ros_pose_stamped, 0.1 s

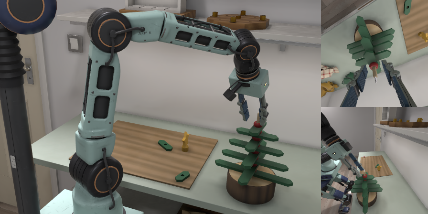R 421 -329 291, 47 -11 -88, 23 97 0, 44. Base. Camera -661 -467 746, 85 36 -38, 39 -92 2
pose: {position: {x: 0.4209, y: -0.3295, z: 0.2911}, orientation: {x: 0.110, y: 0.962, z: -0.028, w: 0.247}}
gripper: {position: 0.0439}
base: {forward: 0.0000, left: 0.0000, turn_left: 0.000}

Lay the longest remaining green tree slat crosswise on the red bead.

pose: {position: {x: 0.4116, y: -0.3033, z: 0.2942}, orientation: {x: 0.086, y: 0.968, z: -0.018, w: 0.237}}
